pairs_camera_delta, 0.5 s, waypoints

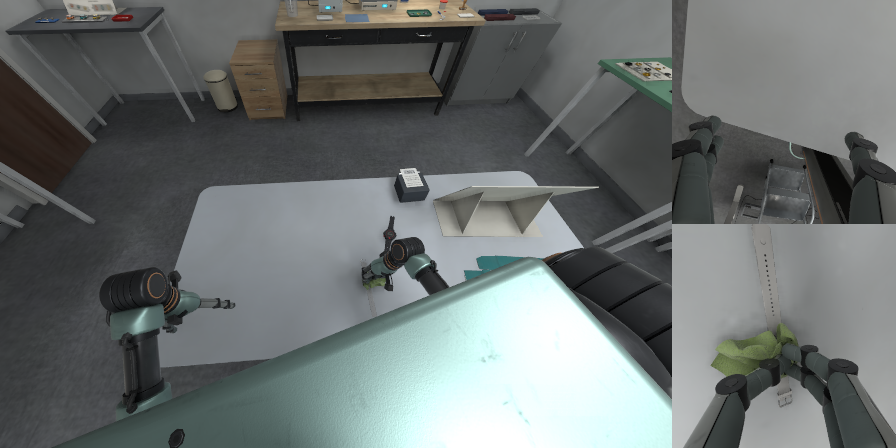R 121 196 816, -35 52 78, -94 -14 -33, 0, tips 0 -1 145, 12 6 145, -12 8 148. L -362 245 603, 0 54 84, 94 -29 18, 126, tips 0 75 145, 12 -74 147, -12 -74 147. Base. Head -20 57. Camera 824, 0 -54 -84

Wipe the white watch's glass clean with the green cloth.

R: position x=-6 y=-1 z=+3 rotation rx=-0.2 ry=+0.2 rz=-0.1 thumb thumb_x=+0 thumb_y=+31 thumb_z=-23 index index_x=+0 index_y=-22 index_z=-12 middle middle_x=+0 middle_y=-30 middle_z=-18 | L: position x=+0 y=-1 z=+0 | base forward=+0 left=+0 turn_left=+0.0
